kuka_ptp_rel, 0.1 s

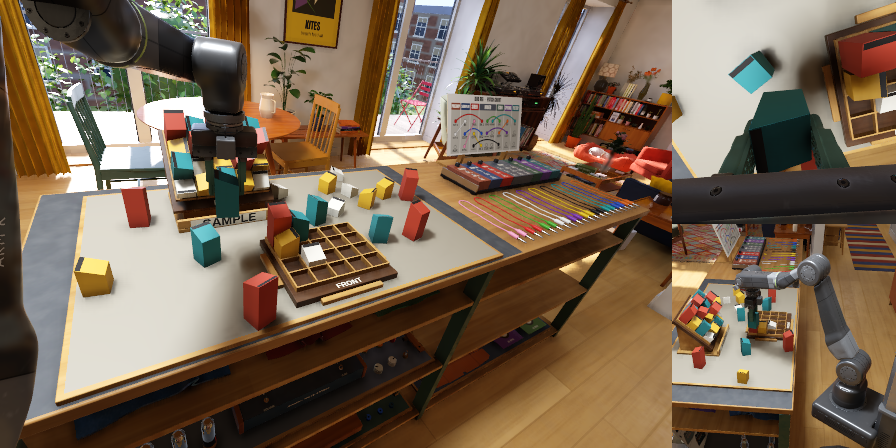R joints -7 37 66 1 77 -16, 621 6 212, 0 1 -100, 39 -92 -1, 44. Torso joints 488. Base. Camera 48 -226 515, 86 1 -51, 9 -99 14

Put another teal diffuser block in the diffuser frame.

PTP_REL {A1 2.42, A2 0.35, A3 -0.74, A4 0.17, A5 0.40, A6 -4.19}
GRIP(33.0)
